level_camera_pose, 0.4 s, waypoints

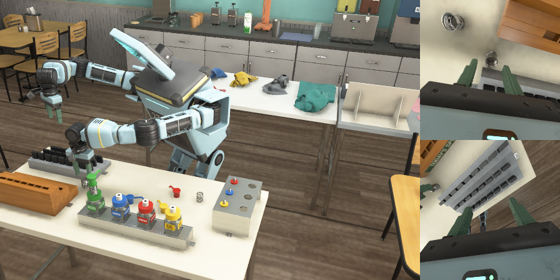R -710 797 1602, 0 100 0, -74 0 67, 75. L -543 972 1405, 1 100 0, -96 1 27, 50. Base. Camera 1049, 1 49 87, 100 -3 0
R323699651500600500426500567075 L364743601501600500404501527050 B500500500

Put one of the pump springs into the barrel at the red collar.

R323699650 L363755602500600500404501526050
